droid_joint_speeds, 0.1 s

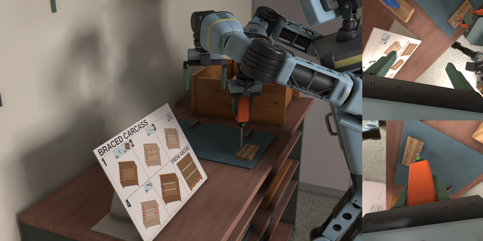R joints 134 6 -108 101 -74 90 -20, 410 -29 206, 10 -32 -94, 95 32 0, 42. L joints 133 23 -94 78 -69 100 -23, 524 117 335, -1 0 -100, -98 -19 1, 110. Torso joints 465. Base. Camera 318 1486 750, 19 -91 -36, -98 -20 -2

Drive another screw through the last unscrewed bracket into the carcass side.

[-0.07, -0.02, -0.05, 0.02, -0.07, -0.06, 0.04, 0.71, 0.00, 0.00, 0.00, 0.00, 0.00, 0.00, 0.00, 0.00, 0.000, 0.000, 0.000, 0.00]
